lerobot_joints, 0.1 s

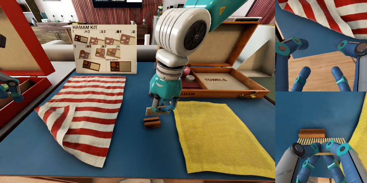R joints 88 40 -111 118 -106 54 63, 330 -138 79, 0 1 -100, -80 -60 -1, 6, tips 0 -8 123, 8 0 122, 0 12 122, -12 0 122. L joints 78 68 -88 126 -97 71 3, 359 251 171, 0 0 -100, 31 -95 0, 55, tips 0 34 123, 34 0 123, 0 -34 123, -34 0 123. Torso joints 485. Base. Head -14 42. Camera 158 -20 325, 72 -18 -67, -24 -97 0
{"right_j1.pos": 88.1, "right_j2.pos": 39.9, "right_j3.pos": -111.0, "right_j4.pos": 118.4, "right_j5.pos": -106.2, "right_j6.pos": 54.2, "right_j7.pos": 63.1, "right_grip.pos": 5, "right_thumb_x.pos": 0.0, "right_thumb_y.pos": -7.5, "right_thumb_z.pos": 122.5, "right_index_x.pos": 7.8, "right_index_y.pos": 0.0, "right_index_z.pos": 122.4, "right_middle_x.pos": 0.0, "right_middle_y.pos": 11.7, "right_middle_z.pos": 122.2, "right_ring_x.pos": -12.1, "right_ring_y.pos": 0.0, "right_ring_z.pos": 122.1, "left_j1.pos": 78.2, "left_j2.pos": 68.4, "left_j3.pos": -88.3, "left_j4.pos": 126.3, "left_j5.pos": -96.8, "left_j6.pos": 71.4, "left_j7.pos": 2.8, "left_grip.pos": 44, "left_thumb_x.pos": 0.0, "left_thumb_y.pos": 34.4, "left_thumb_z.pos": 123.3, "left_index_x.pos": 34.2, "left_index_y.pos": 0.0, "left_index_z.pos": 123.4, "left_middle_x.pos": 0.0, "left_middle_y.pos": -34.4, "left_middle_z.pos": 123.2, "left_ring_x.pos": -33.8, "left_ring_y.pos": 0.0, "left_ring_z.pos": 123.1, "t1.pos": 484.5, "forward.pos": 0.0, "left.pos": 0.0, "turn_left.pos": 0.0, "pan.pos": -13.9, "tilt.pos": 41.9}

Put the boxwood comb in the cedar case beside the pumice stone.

{"right_j1.pos": 90.1, "right_j2.pos": 48.0, "right_j3.pos": -111.4, "right_j4.pos": 119.7, "right_j5.pos": -102.0, "right_j6.pos": 53.8, "right_j7.pos": 55.3, "right_grip.pos": 0, "right_thumb_x.pos": 0.0, "right_thumb_y.pos": 4.6, "right_thumb_z.pos": 115.2, "right_index_x.pos": -9.3, "right_index_y.pos": 0.0, "right_index_z.pos": 111.2, "right_middle_x.pos": 0.0, "right_middle_y.pos": -5.9, "right_middle_z.pos": 112.2, "right_ring_x.pos": 5.5, "right_ring_y.pos": 0.0, "right_ring_z.pos": 112.0, "left_j1.pos": 78.2, "left_j2.pos": 68.4, "left_j3.pos": -88.3, "left_j4.pos": 126.3, "left_j5.pos": -96.8, "left_j6.pos": 71.4, "left_j7.pos": 2.9, "left_grip.pos": 44, "left_thumb_x.pos": 0.0, "left_thumb_y.pos": 34.5, "left_thumb_z.pos": 123.3, "left_index_x.pos": 34.3, "left_index_y.pos": 0.0, "left_index_z.pos": 123.4, "left_middle_x.pos": 0.0, "left_middle_y.pos": -33.6, "left_middle_z.pos": 123.2, "left_ring_x.pos": -33.7, "left_ring_y.pos": 0.0, "left_ring_z.pos": 123.5, "t1.pos": 484.5, "forward.pos": 0.0, "left.pos": 0.0, "turn_left.pos": 0.0, "pan.pos": -13.9, "tilt.pos": 41.9}
